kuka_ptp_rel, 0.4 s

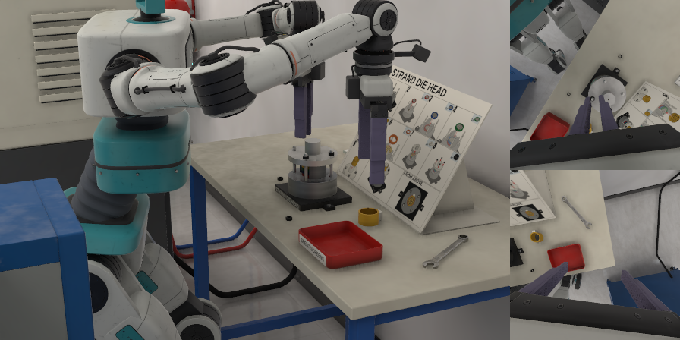R joints 109 57 -92 89 -80 104 -146, 479 -346 225, 0 0 -100, 0 -100 0, 128. L joints 93 25 -78 107 97 -102 -123, 389 62 169, -1 0 -100, 44 90 0, 19. Torso joints 284. Base. Camera 255 -1767 706, 1 95 -32, 100 -2 -2

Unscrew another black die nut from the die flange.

R: PTP_REL {A1 -0.02, A2 0.06, A3 0.00, A4 -0.01, A5 0.00, A6 -0.02, A7 -0.07}
L: PTP_REL {A1 -3.51, A2 -1.96, A3 -2.93, A4 -0.95, A5 -4.70, A6 2.86, A7 -11.08}
